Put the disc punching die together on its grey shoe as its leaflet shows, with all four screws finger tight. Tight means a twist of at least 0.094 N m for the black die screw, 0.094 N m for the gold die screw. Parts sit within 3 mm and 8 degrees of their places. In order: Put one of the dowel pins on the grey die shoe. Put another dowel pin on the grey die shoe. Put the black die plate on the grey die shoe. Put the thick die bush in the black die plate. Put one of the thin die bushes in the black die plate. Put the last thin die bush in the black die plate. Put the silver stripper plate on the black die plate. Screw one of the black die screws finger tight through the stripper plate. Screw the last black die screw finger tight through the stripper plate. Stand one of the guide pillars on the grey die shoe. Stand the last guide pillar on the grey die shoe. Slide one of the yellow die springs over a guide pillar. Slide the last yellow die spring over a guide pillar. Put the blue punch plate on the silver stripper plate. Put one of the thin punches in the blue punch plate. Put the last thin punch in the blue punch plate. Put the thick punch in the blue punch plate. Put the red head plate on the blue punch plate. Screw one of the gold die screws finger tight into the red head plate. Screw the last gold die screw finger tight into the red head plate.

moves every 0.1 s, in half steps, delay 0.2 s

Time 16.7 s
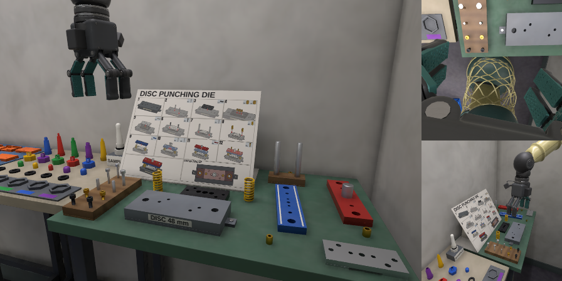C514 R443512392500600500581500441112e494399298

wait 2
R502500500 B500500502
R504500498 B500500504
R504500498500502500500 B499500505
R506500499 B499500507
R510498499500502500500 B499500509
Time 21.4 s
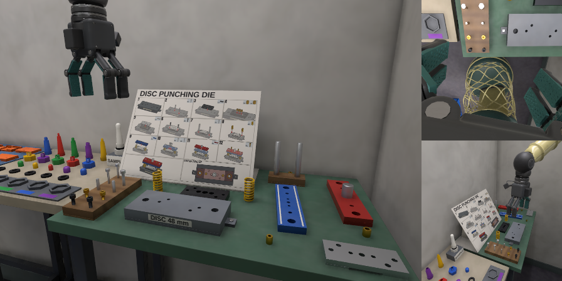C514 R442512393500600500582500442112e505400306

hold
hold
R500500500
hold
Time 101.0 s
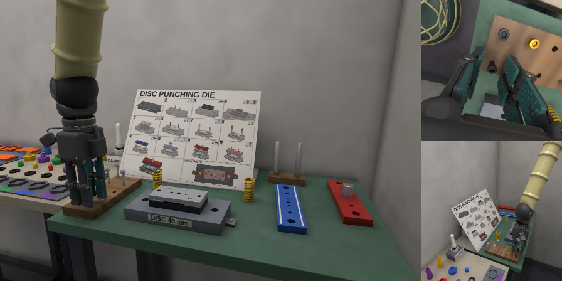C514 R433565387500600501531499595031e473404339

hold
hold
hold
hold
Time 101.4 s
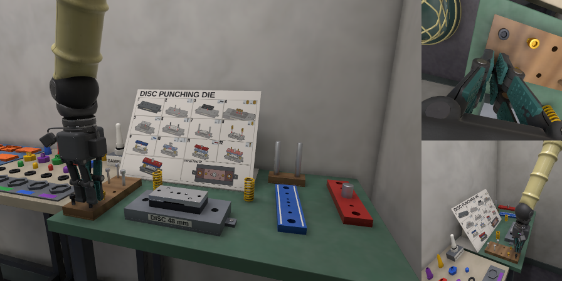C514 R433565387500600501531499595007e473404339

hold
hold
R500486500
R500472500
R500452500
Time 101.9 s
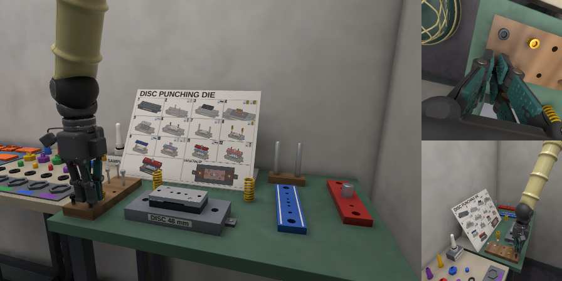C514 R433564387500600500531500595007e473404339

R504440498500498500500e547484455
R522440498500490500500e566490451
R544450499498480500500
R571468498498466500500
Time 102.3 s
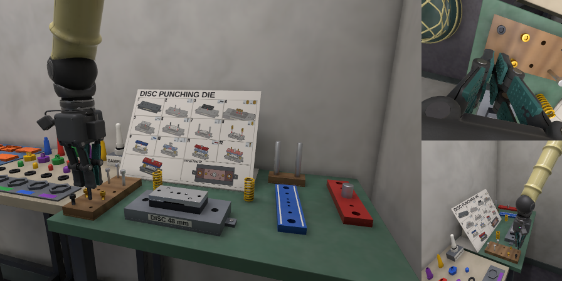C514 R434554387500600501530499595007e479401331

R591484496500454500500
R605492493500448500500
R610492492500448498500
R611492494500446496500
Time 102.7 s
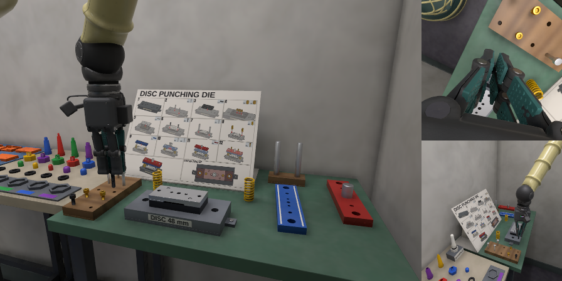C514 R450548386499600500502500600007e500404321

R609494494498446496500e611556438
R611494494498446498500e610564434
R609494494500448498500e596562432
R595494494500454496500e577554440
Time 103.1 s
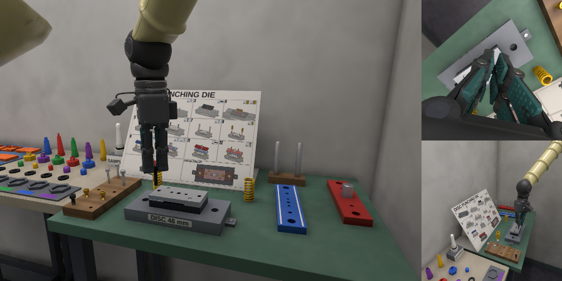C514 R474546384499600500463500593007e527415307

R573498496500462496500
R546510499498476496500
R524516501498488498500
R510516501
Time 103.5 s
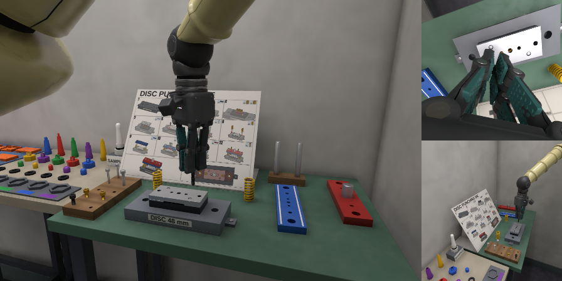C514 R492546382500600500436500577007e545427294

R502510500
hold
hold
hold
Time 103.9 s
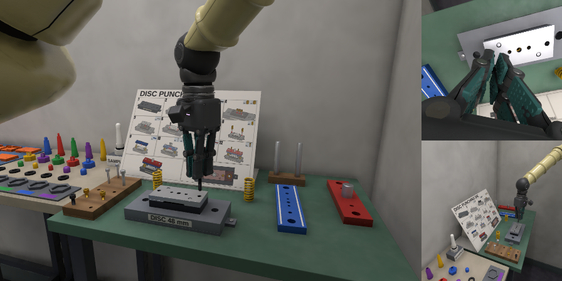C514 R495549382500600499434501575007e547429294

R498502500
R498506500500498500500
R498508500
R498510500
R498510500
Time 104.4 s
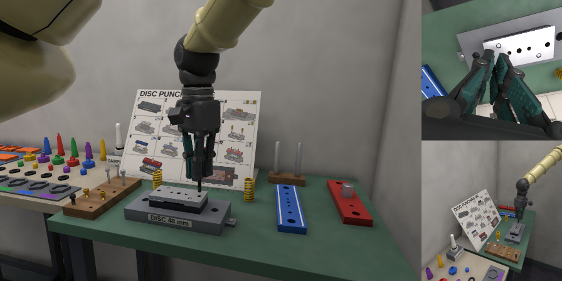C514 R495550382500600499433501574007e547429294

R498510500
R500510500
R500510500
R498510500
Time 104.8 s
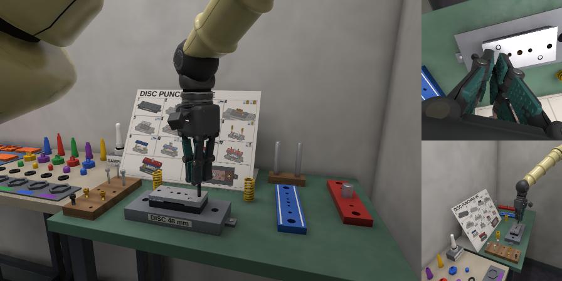C514 R494552382500600499433501574007e546430296

R498510500502500500500
R498508500
R498508498
R498510498
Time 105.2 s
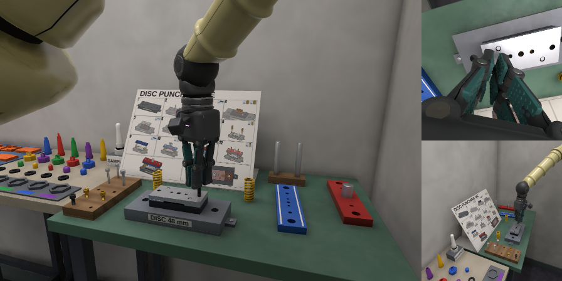C514 R494555382500600500433500574007e546430297

R498512500e506510505
R498510500e506510505
R500510500e501504506
R500508500
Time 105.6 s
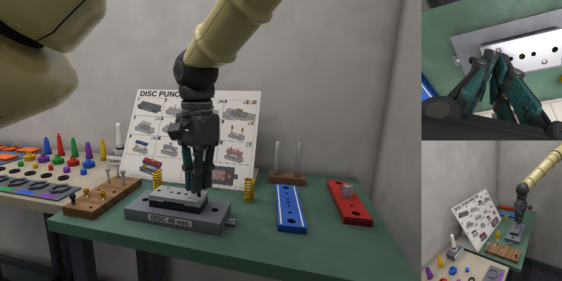C514 R494557382500600500433500574007e547431298

R498510500
R498510500
R500510500
R500506500
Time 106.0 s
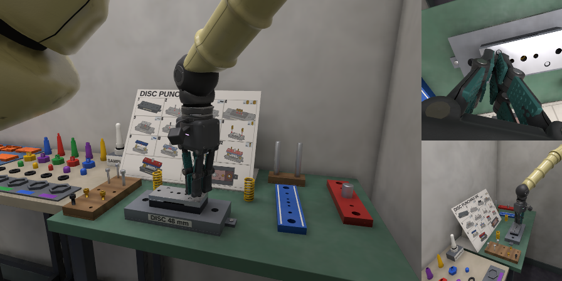C514 R494559382500600500433500574007e547432299

R498498500
hold
hold
hold
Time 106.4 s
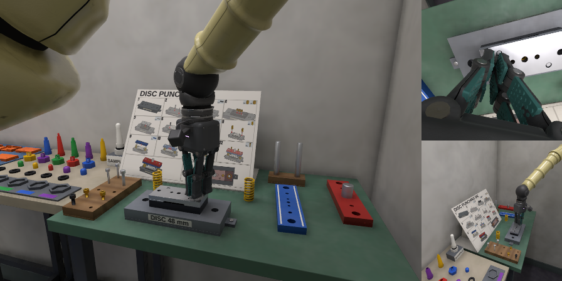C514 R494560382500600500433500574007e547432300

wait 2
R498500500500524500500
R498500500500550500500
R498500500500578500500e462462514
R498500500500600500500
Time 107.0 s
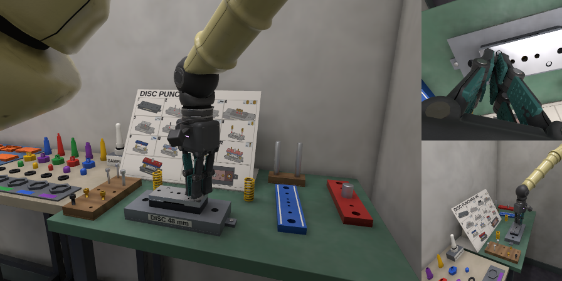C514 R494560382500600500438500579007e546431300

R498500500500612502500
R496502500498612500500
R496502500498614500500e418442529
R496502500498612500500
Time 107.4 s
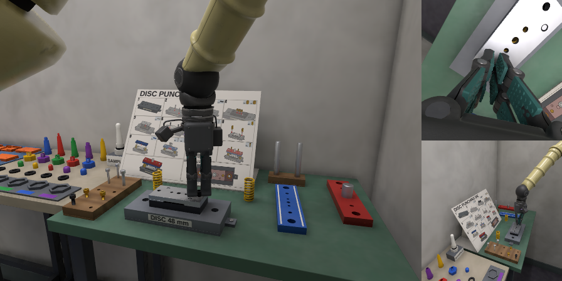C514 R494560382500600500514500599007e531417305

R496504498500614500500
R496504498498614500500e405452538
R494504499498612500500
R494504497498612500500e405466538
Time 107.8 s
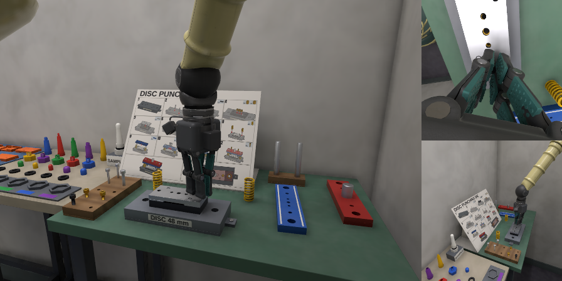C514 R495559382499600500583500555007e512406312

R494506497498612500500
R494506497498614500500
R494506497498614500500
R494506497498614500500e415490539
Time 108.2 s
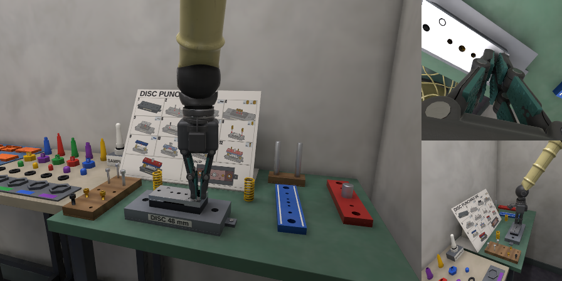C514 R495559382499600500599501485007e497400317

R492506497496612500500
R492506497496612500500
R492508497498612500500
R492508497498614500500e428506534
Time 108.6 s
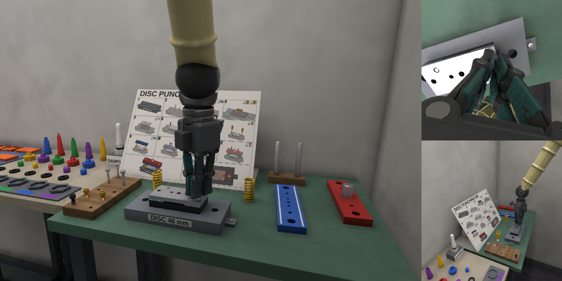C514 R495559382500600500554500416007e479397324

R492508497498614502500e428508534
R492508497498612502500e423512538
R492508497498612500500e419516541
R492508497496612500500e417522541
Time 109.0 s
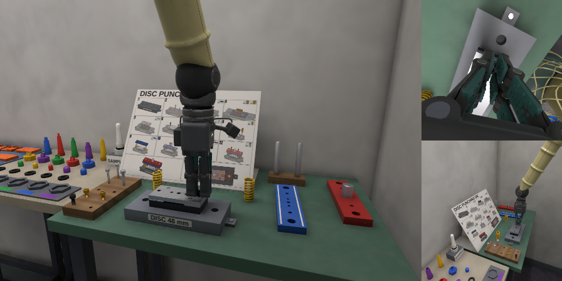C514 R495559382500600500472500404007e462397331

R492508497496614502500e413528543
R492508497498612502500
R492510497498604500500
R492510497498594500500e425536538
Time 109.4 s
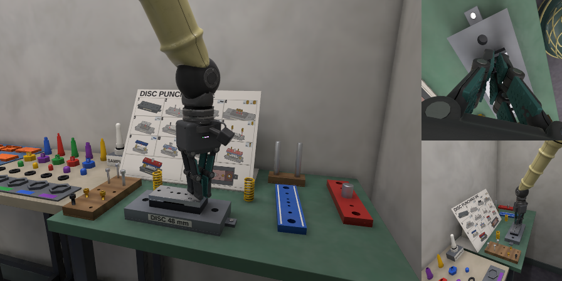C514 R495559382500600500405500467007e440403340

R492510497498582502500e459522524
R492510497498568502500e482514514
R492510497498546502512e495506508
R492510497498520502500e503504506
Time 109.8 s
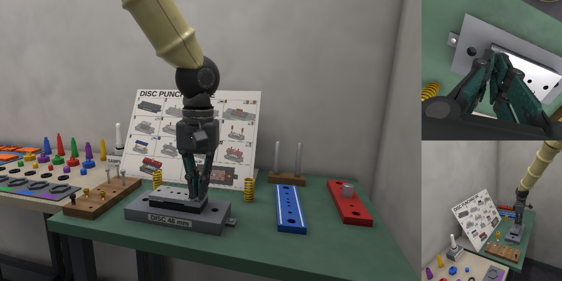C514 R495559382501600501404500527007e430407345

Re508502505
hold
hold
hold
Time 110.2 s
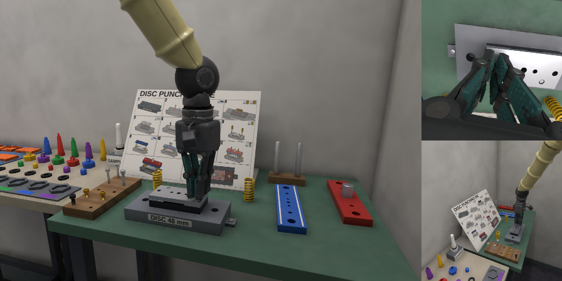C514 R495559383501600500412501547007e428407345

hold
R496504500
hold
hold
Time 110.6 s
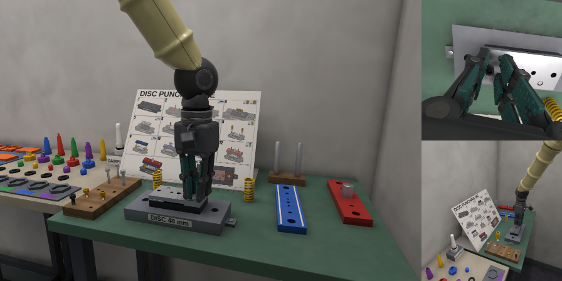C514 R494559382501600500412500547019e429407345

R498504500500476502500
R498504498500448502500
R498502498500416502500
R498502500500394502500
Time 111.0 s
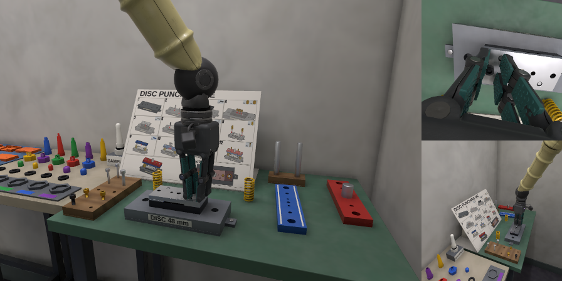C514 R494559382500600500409500542019e430407345

R498502502500382500500e596472464
R500502502500382500500
R500502502500382502500
R498500502500384502500
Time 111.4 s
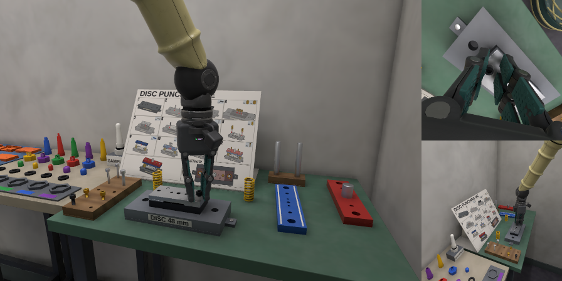C514 R494560382500600500404500471019e446401338

R498500500500382502500
R500500500500386502500e586496467
R500498500502386500500
R500498500502384500500
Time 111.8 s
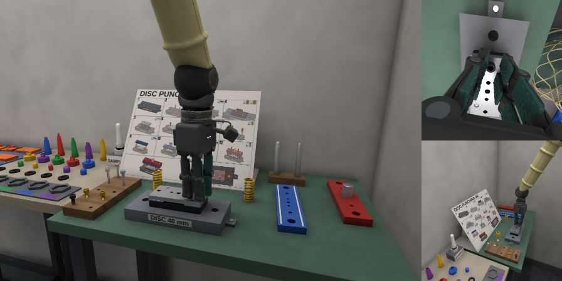C514 R494560382500600499472499404019e469397329

R500498500500384500500
R500500500500386500500e590510470
R500500500500384502500
R502498500500386502500
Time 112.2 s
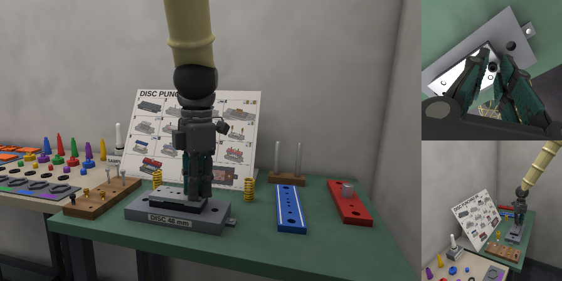C514 R494560382500600500546500411019e481398324

R500498500500386500500
R498498502502384500500
R500500500502384500500e599540462
R502500498500384500500
